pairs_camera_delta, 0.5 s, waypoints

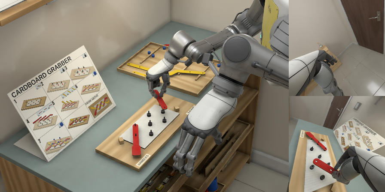R 57 -6 1828, 5 84 53, -97 18 -18, 0, tips 17 41 133, 18 62 134, 7 49 68, -11 46 61. L 118 121 996, 4 81 58, 72 -43 55, 104, tips 9 10 133, 25 -112 135, 6 -113 135, -11 -113 131. Base. Camera 1159, -4 -81 -58

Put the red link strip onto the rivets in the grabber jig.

R: position x=-35 y=+60 z=-54 rotation rx=-0.2 ry=+10.8 rz=+7.2 thumb thumb_x=+0 thumb_y=+5 thumb_z=-2 index index_x=+1 index_y=-5 index_z=-2 middle middle_x=+0 middle_y=+0 middle_z=+0 ring ring_x=+0 ring_y=+0 ring_z=+0 | L: position x=+0 y=+1 z=-1 | base forward=+0 left=+0 turn_left=+0.0
